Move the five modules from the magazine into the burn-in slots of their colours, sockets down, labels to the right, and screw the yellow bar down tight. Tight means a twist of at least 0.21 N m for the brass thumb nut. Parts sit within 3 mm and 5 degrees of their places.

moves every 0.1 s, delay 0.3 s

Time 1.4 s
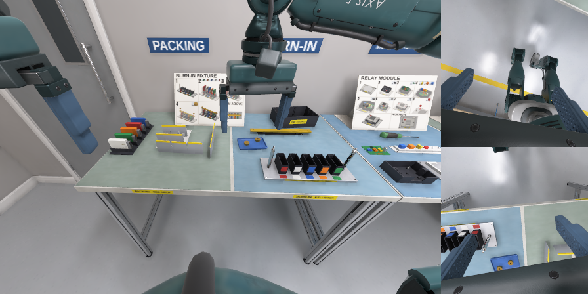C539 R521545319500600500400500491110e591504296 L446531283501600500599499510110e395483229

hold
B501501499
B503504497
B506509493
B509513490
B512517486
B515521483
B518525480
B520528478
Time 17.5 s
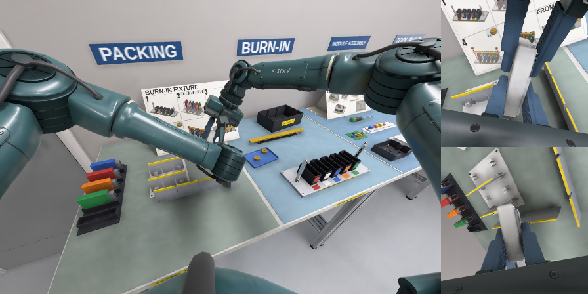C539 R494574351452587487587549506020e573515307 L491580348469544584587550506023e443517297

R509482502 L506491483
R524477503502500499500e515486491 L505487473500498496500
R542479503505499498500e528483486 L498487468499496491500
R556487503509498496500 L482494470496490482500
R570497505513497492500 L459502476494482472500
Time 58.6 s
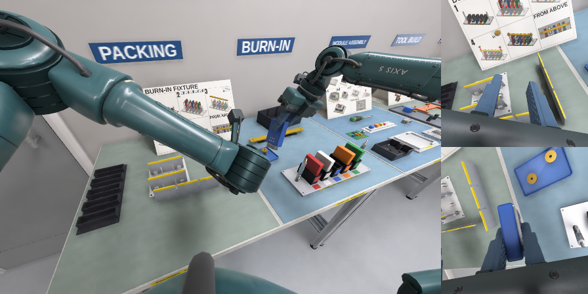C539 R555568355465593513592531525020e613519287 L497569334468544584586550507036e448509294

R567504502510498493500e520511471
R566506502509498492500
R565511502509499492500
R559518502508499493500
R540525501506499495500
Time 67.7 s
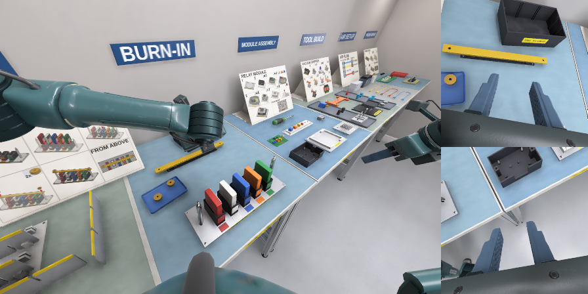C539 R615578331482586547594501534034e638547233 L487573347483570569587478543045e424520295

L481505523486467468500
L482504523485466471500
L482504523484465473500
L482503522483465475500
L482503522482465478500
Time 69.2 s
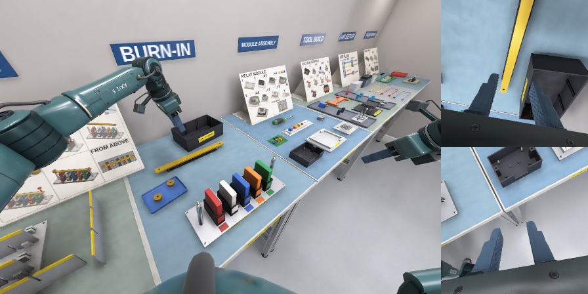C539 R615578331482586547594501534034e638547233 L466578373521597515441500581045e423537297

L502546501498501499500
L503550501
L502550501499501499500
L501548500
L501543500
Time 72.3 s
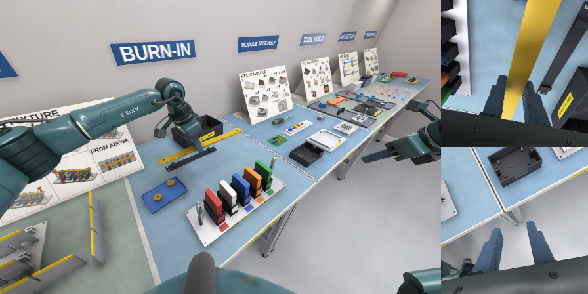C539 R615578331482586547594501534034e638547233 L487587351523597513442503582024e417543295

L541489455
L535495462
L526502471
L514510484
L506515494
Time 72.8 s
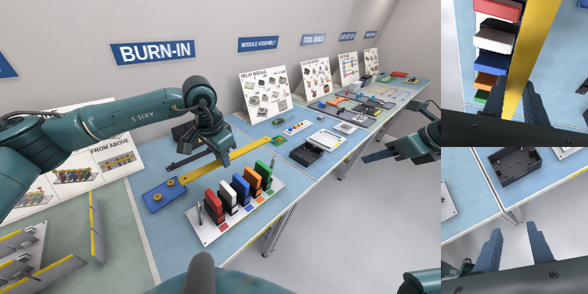C539 R615578331482586547594501534034e638547233 L509580327523596513442503582024e423540297

L501511499499500500500
L500504500
hold
hold
L500500500
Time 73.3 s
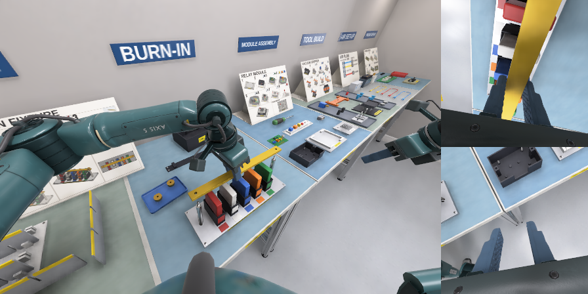C539 R615578331482586547594501534034e638547233 L514585320523597512442504582024e428542298

L500502500501500500500
L501504499
L501505499502500500500
L501505499
L501505499502500500500
L501505499
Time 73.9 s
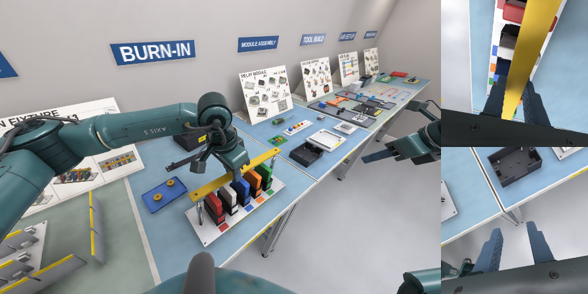C539 R615578331482586547594501534034e638547233 L515586320523597513442503582024e428542298

L501505499501500500500
L500504500
L500504500
L500505500
L500505500
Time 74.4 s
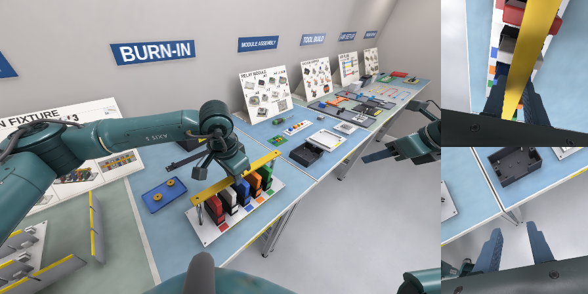C539 R615578331482586547594501534034e638547233 L515589320523596515442501582024e428543298

L500505500
L499506500
L499506500
L500505500
L500504500
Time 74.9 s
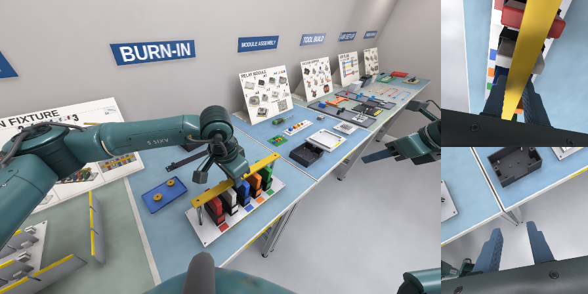C539 R615578331482586547594501534034e638547233 L515592320523596515442501582024e428545298

L500504500
L500504500
L500503500
hold
hold
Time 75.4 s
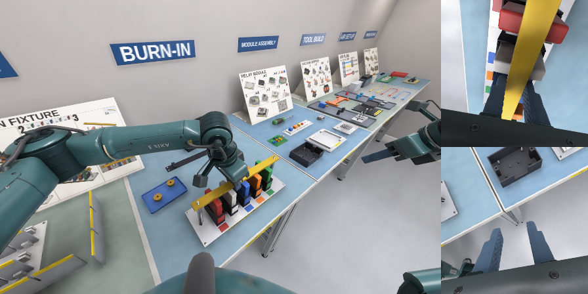C539 R615578331482586547594501534034e638547233 L515595320523596515442501582024e428546298

L500500500
hold
hold
hold
L500500500500500500517
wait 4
L500494500
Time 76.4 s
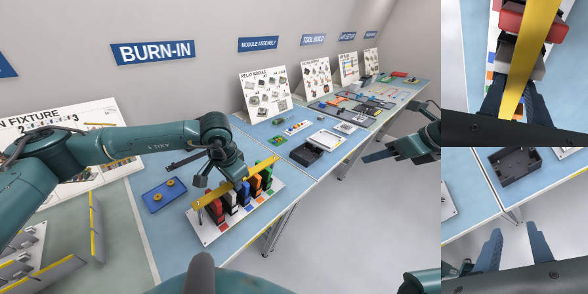C539 R615578331482586547594501534034e638547233 L515595320523596515442501582029e428546298

L500485500500500501500
L500474499
L500468499
L500470500
L500478500
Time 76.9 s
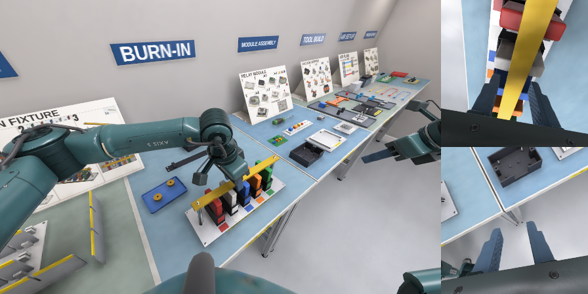C539 R615578331482586547594501534034e638547233 L515592320523596515442501582041e428545298

L501489500
hold
hold
hold
L500500500 B500500504
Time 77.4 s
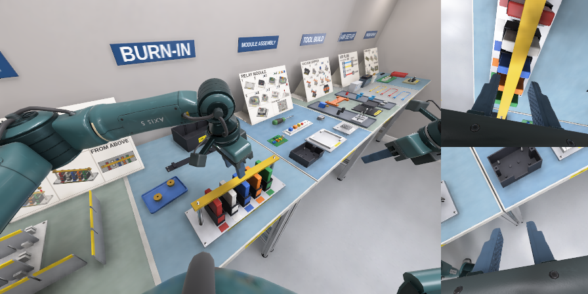C539 R615578331482586547594501534034e638547233 L515579320522596515442500582041e429538299

B500500516
B500500534
B500500551
B500500560
B499500562
B499499556
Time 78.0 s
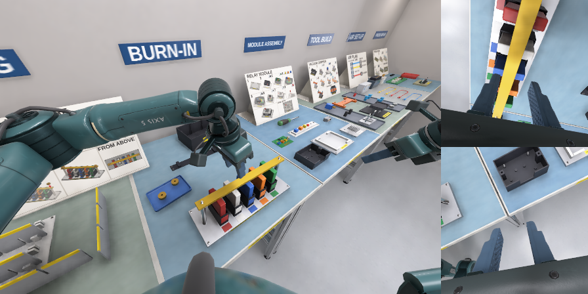C539 R615579331482586548594501534034e637547233 L515579320522596515442500582041e429538299

B500499543
B500500525
hold
hold
hold
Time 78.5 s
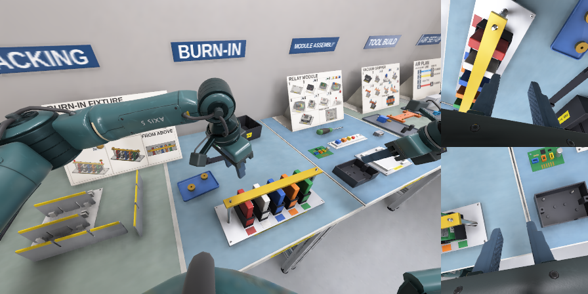C539 R615578331482586547594501534034e638547233 L515579320522596515442500582041e429538299

hold
hold
hold
hold
L490505504496489500496
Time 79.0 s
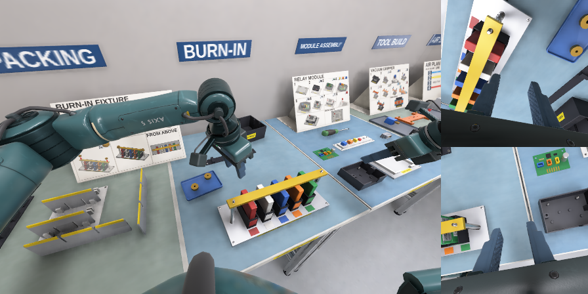C539 R615578331482586547594501534034e638547233 L515579320522596515442500582041e429538298

L478510509492476500500
L465516515489463501500
L457520518487454502500
L453522520487448504500
L452523520488447505500
L454526519490448505500
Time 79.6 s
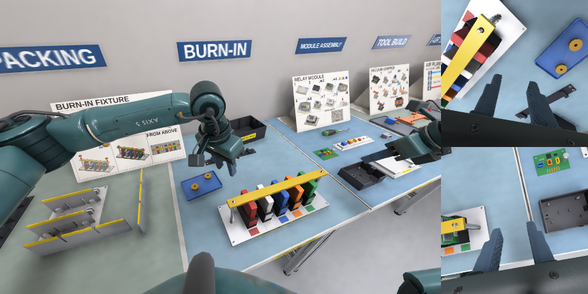C539 R615578331482586547594501534034e638547233 L507583323517598512420507559037e424540297

L459529517493453506500
L474530511496470505500
L489527505498488502500
L497517501
L499506500500499500500
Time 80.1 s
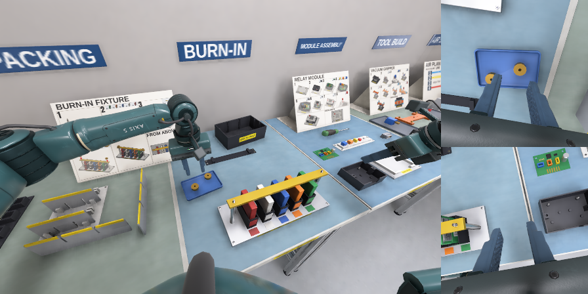C539 R615578331482586547594501534034e638547233 L482597334502600501405502468037e416545294

hold
hold
hold
hold
L504508500
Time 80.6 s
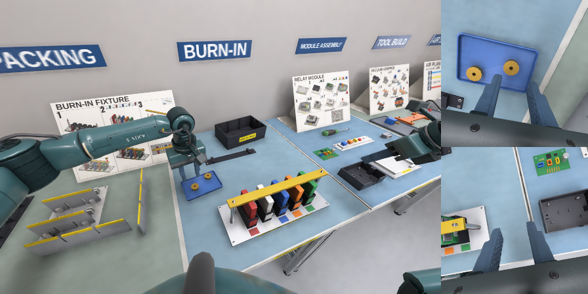C539 R615578331482586547594501534034e638547233 L479604335500600500410500457037e415549294

L506517500501500501500
L505523500
L502522500
L500521500
L501519500
L500512500
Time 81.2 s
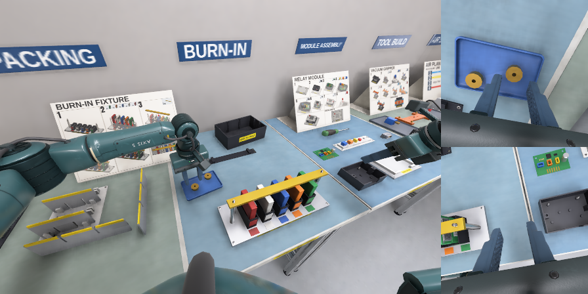C539 R615578331482586547594501534034e638547233 L481610335499600500410500457037e417551294

L500504500
hold
hold
R500500500500500500505 L500500500500500500475
hold
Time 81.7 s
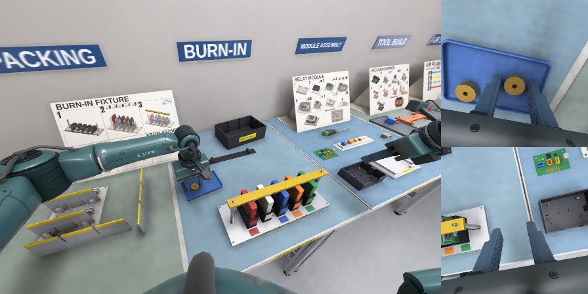C539 R615578331482586547594501534034e638547233 L481618335499600501410500457037e418555294

hold
R500500500500500500497
hold
hold
R493501501500495497500 L500492500
R480502503500486492500 L500479500
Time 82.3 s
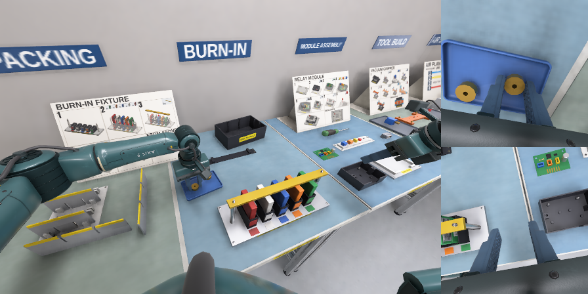C539 R615578331482586547594501534039e638547233 L481618335499600501410500457027e418555294

R463504505501475485500 L497465497
R449505506501464480500 L492454489
R439506507501457477500 L484449480
R435507508501453477500 L477447472
R435507508500452478500 L473449467
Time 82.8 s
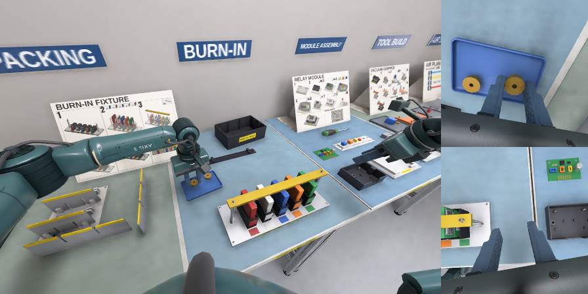C539 R607579333483588544585490552036e638544238 L481610334499600501410500457027e416551294

R435506508499451479500e478475559 L472451464
R436506508499452481500e470473559 L475460469
R436505509499451483500e463475557 L481470477
R435506508498450484500 L488481485
R435506508497450485500
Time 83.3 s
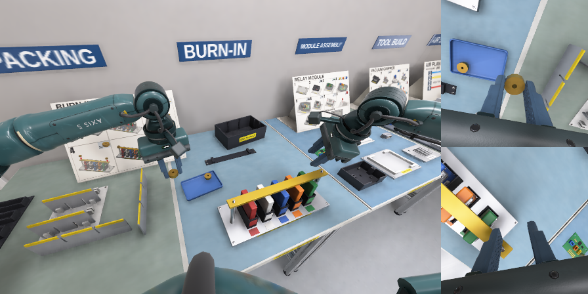C539 R573583337488594532506469595036e631533265 L469583320500600501410500457027e401539286

R434507508497449487500
R435507508497449488500
R435506508496448489500e437497537
R436505508495448491500e434501531
R435507508495448493500e433508525
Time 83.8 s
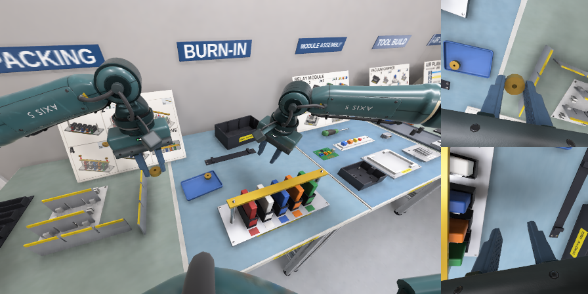C539 R538586342493598519421483559036e607523294 L463573313499600501410500457027e396535282

R436510508495448494500e431515519
R443517507495454496500e436518512
R455525505496464497500
R473529504498477499500
R489530502500489500500
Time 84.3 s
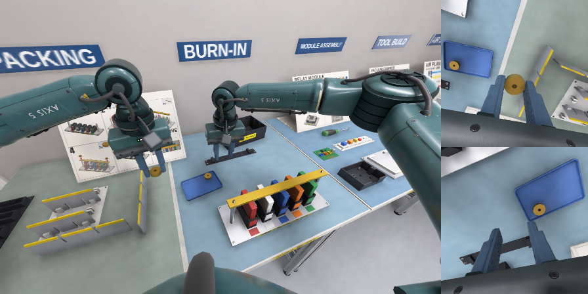C539 R504590346498600504405500468036e571526310 L463574313499600500410500457027e396535282

R499523502
hold
R501501501
hold
hold
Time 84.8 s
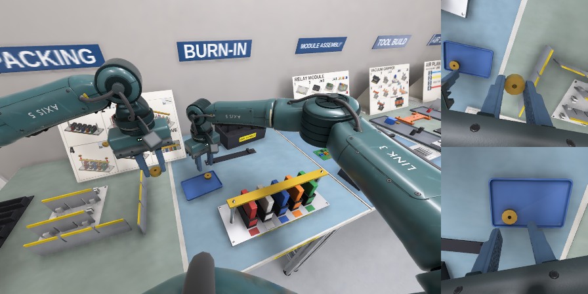C539 R490604347500600499424500435036e554536312 L463573313499600500410500457027e396535282

R500500500
R500501500
R503508501
R506515502
R505520501
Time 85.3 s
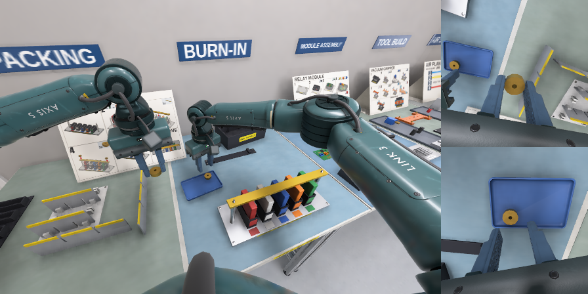C539 R490604348500600500423500436036e555536312 L463573313499600500410500457027e396535282

R502520500
R500519500
R500518500
R500511500
hold
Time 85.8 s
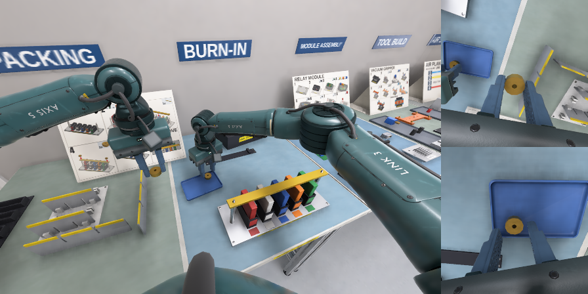C539 R492612348500600500423500436036e555540312 L463573313499600500410500457027e396535282

hold
R500499500500500500475
hold
R500500500
hold
R500498500
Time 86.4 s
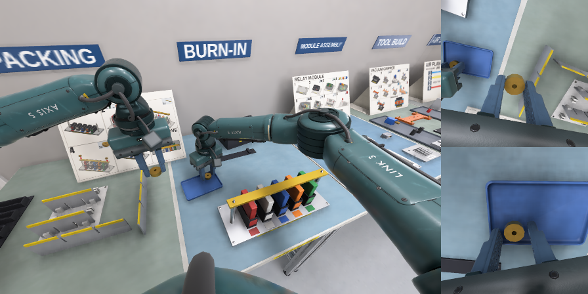C539 R492616348500600500423500436033e555543312 L463573313499600500410500457027e396535282

R500487500
R501473500
R508461498500501500500
R518454496500503500500 L502499499
R536458494500504500500 L512500497500496500500
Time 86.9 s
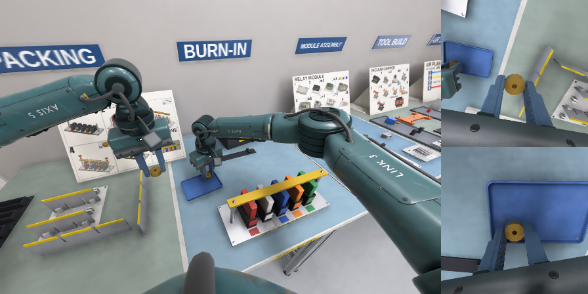C539 R492614348500600500423500436025e555541312 L463573313499600500410500457027e396535282

R551468490499505499500e551475492 L525500495500490500500
R560476488499506499500 L541501492499484500500
R562481488499507500500 L552502490499480500500
R563484488499507500500 L558503488500477500500
R563485488500507500500 L560502488500476499500
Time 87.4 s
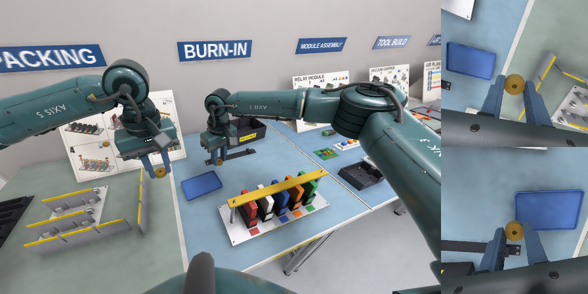C539 R503595346500600501421500439025e572529310 L467574312500600500412500453027e400535285

R563485488500507499500 L560504488500476499500
R563485487499507499500 L557506488499477499500
R564485488499507499500e546499463 L546511490499481500500
R563485488500507500500e541500461 L531515493500487500500
R563486487500507500500e537504460 L516518497500493499500
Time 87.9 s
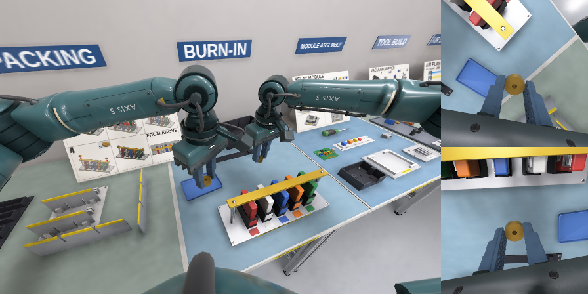C539 R539585339500600501413501450025e602525298 L499575306499600500440500420027e424532297

R561489488499507499500 L505518499
R553496490499506499500 L500511500
R541504492500504499500
R524513496500502499500 L499500500
R509517499
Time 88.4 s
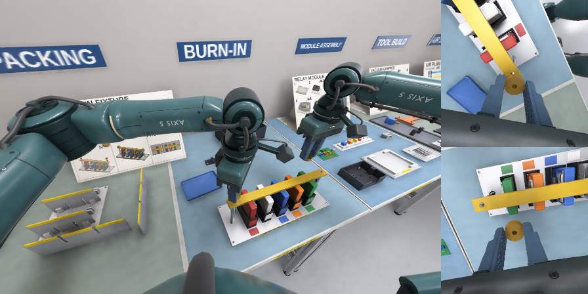C539 R572577332500600501407500462025e623526277 L514583302500600499458499409027e438534300

R501512500
hold
R500500500
hold
hold
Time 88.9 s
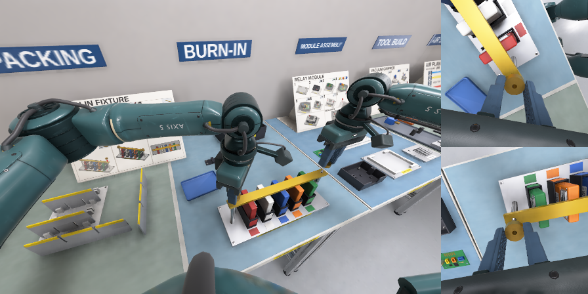C539 R584582330501600500406501466025e629531270 L513584302500600499458499409027e437535300

R500504500
R501508501
R501509501
R501507500
R500507500
R500506500
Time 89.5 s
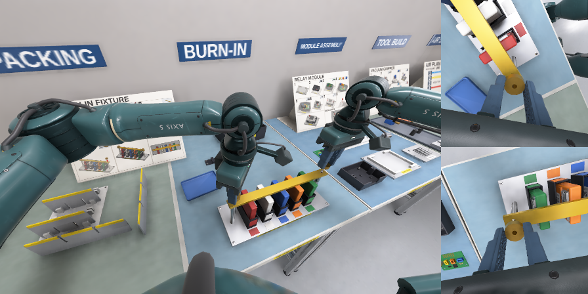C539 R584584330501600500406501466025e629531270 L513584302500600499458499409027e437535300

R500506500
R500507500
hold
R501507499
hold
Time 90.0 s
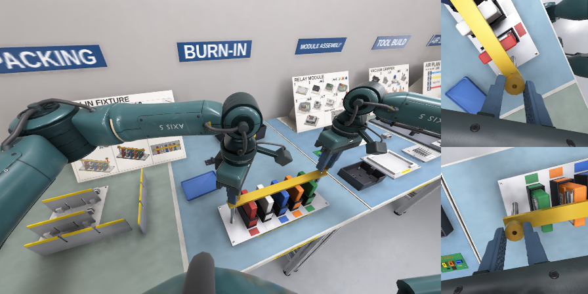C539 R584587330501600501406501466025e629532270 L513584303500600499458499409027e437535300

hold
R500500500500501501500
R500495500501501501500
R500494500503500501500
R500495499505500502500
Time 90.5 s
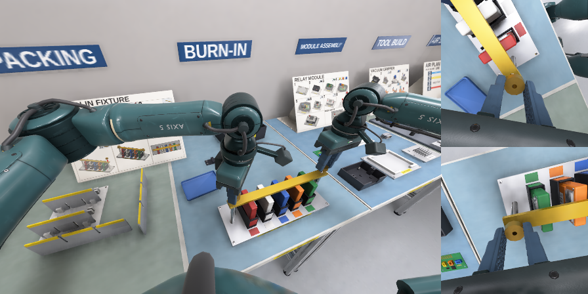C539 R584587331501600501406501466025e629532270 L513584302500600499458499409027e438535300

R500498499505500503500
R501500499504500502500
R501501499503500502500
R500502499503500502500
R500504500
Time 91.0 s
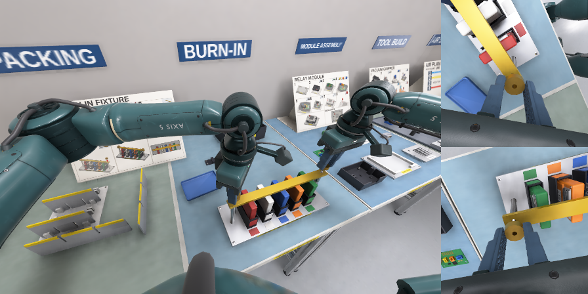C539 R584585330497600507406500466025e631533267 L513584302500600499458499409027e437535300

R500506500
R500506500
R500505500
R500503500
hold
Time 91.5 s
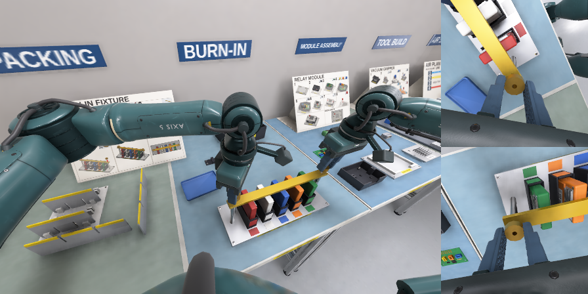C539 R584587330495599511406499466025e632534264 L513584302500600499458499409027e437535300

hold
L500504502
L499508503
L499509503
L500508502
L500507501
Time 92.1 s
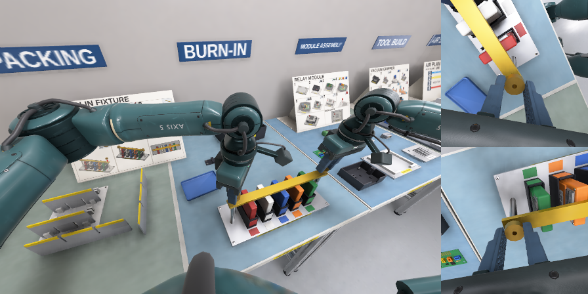C539 R584588330495599511406499466025e632535264 L513585303500600499458499409027e437535300

L500506500
hold
L500502501
hold
hold
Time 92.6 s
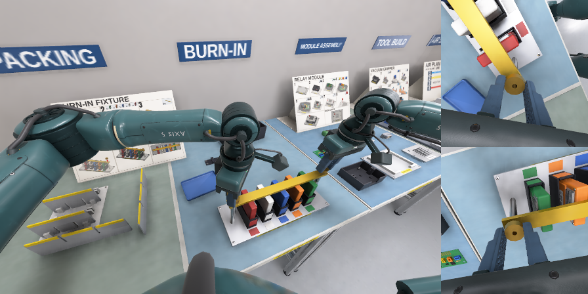C539 R584588330495599511406499466025e632535264 L513589303500600499458499409027e437537300

R500501501500500500514
R500501501500500500512
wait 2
R500494500
R500483500
R500474500498500499500e497489504
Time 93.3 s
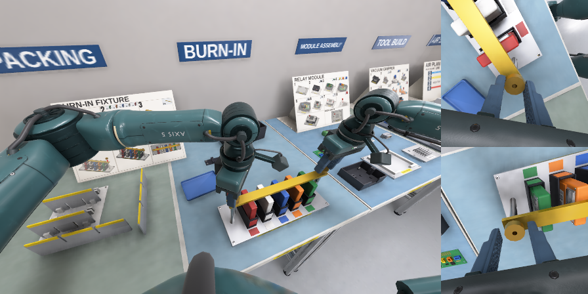C539 R584588330495599511406499466037e632535264 L513589303500600499458499409027e437537300

R500471501493500497500
R500481502491500496500
R500501501493500498500
R500510501496500499500
R500507500
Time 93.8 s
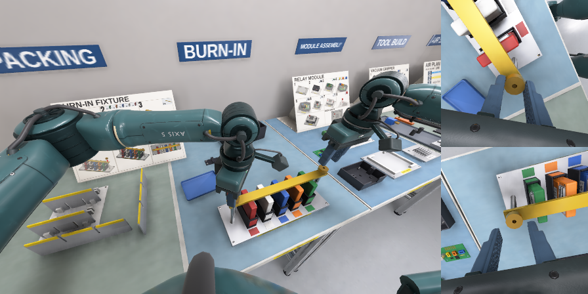C539 R584578330497600507406500466037e630531267 L513589303500600499458499409027e437537300

R500502500
hold
hold
R500507501499500500500
R500513500499500499500
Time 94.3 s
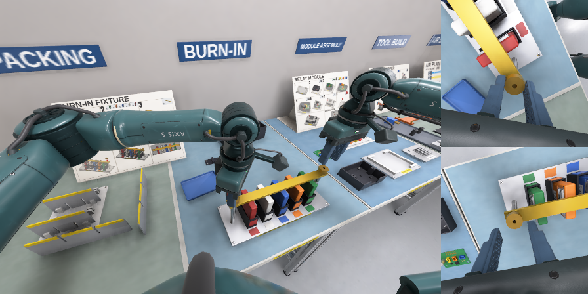C539 R584579330499600500406499466037e629530270 L513589303500600499458499409027e437537300

R500517500
R500516500
R500515500
R500513501
R500508501
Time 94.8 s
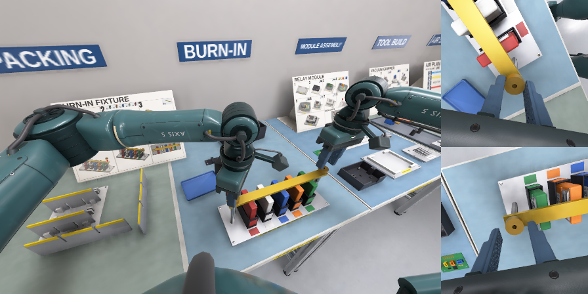C539 R584584330500600499406500466037e628531271 L513589303500600499458499409027e437537300

R500503500
hold
hold
R500500501500500500473
hold
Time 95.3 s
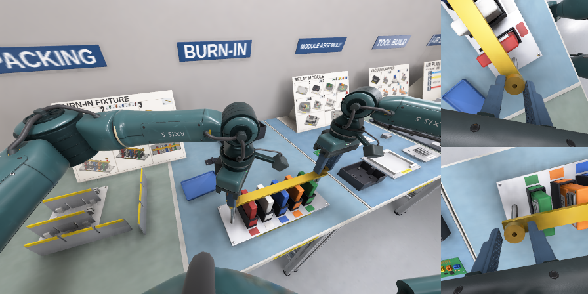C539 R584589330500600499406500466037e629532271 L513589303500600499458499409027e437537300

hold
hold
R500500501500504500500 L500502501501503500500
R500500501500524500500 L500502501501524500500
R500500501500546500500 L500502501501546500500
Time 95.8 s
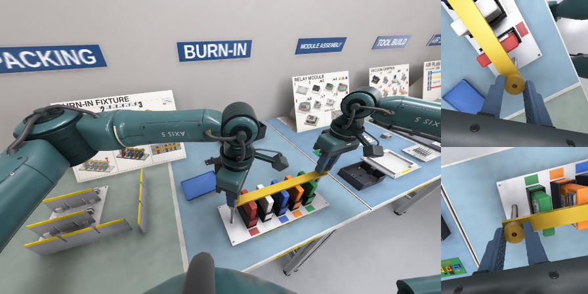C539 R584589330500600499406500466025e629532271 L513589303500600499458499409027e437537300

R500500501500557500500e499497501 L500502501500557500500
R500500501500559500500 L500502501501559500500
R500500501500559500500 L500502501501559499500
R500500501500559499500 L500502501500559499500
R500500501500560499500e499498501 L500502501500560499500
